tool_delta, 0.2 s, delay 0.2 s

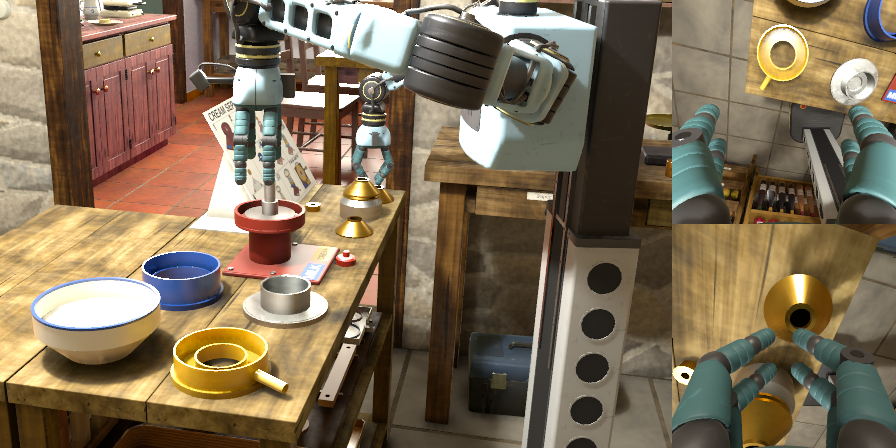R 101 568 1992, 0 100 -1, 100 0 5, 15, tips 19 -15 131, 19 16 131, -19 15 131, -19 -15 131. L -100 302 1125, 0 100 0, 0 0 100, 112, tips 19 66 131, 19 -66 131, -19 -66 131, -19 66 131. Base. Camera 631, 1 33 94, 100 -2 0

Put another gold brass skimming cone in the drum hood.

R509504514500501500499t500500500i500500501m500499500r500500500 L500500500
